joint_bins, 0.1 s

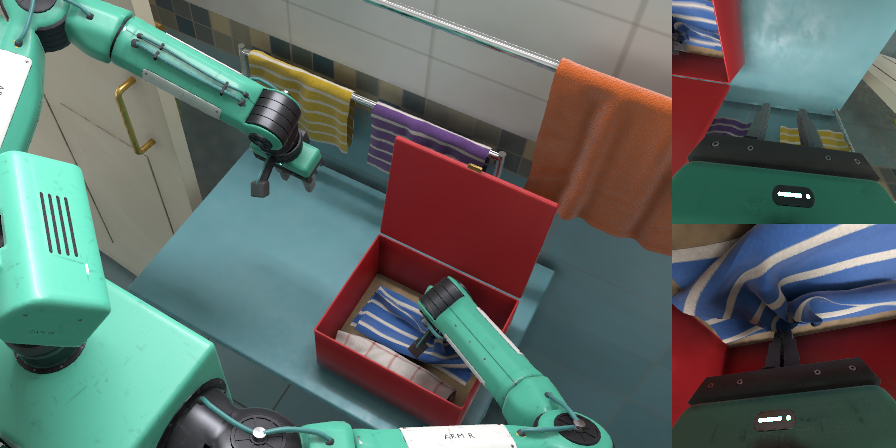R joints 69 52 -102 101 -135 53 -112, 612 -295 21, 42 0 -91, 0 100 1, 2. L joints 113 20 -115 106 92 -67 84, 572 31 283, 25 0 -97, 0 100 0, 40. Torso joints 691. Base. Camera -87 -480 1328, 48 31 -82, 53 -85 -1

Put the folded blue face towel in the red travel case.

129 129 129 130 130 130 130 2 128 128 128 128 128 128 128 93 128 128 128 128
